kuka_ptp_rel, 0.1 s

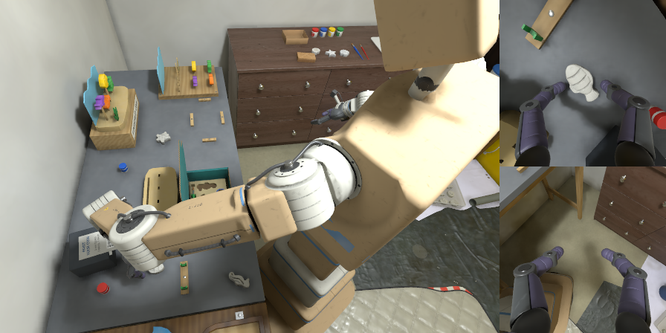R joints -19 34 -5 127 -28 -57 144, 362 -311 127, 64 5 -77, 8 -100 0, 60, tips 0 -39 146, 0 38 147. L joints 50 56 -79 54 -68 -2 9, 289 528 20, -17 -4 -98, -25 97 0, 55, tips 0 36 146, 0 -35 147. Torso joints 630. Base. Camera -85 513 926, 43 -42 -80, -64 -77 7

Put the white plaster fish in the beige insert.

R: GRIP(60.1)
L: GRIP(54.0)
L: SET_thumb({thumb_x 0.0, thumb_y -2.5, thumb_z 0.0})
L: SET_index({index_x 0.0, index_y 2.5, index_z 0.0})
